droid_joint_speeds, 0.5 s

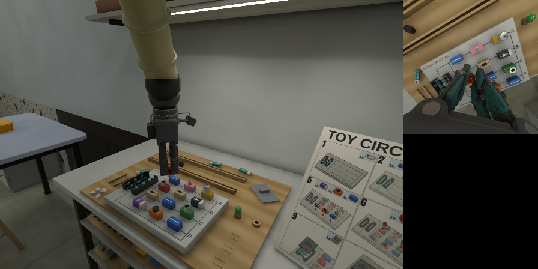R joints 144 26 -3 104 -32 -40 -103, 705 -446 919, 0 -2 -100, -94 -33 0, 14. Torso joints 595. Camera 197 -602 1213, 93 12 -35, 13 -99 1

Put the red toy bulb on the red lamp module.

[-0.07, 0.03, 0.10, 0.00, -0.12, 0.01, -0.23, 0.89, 0.000]
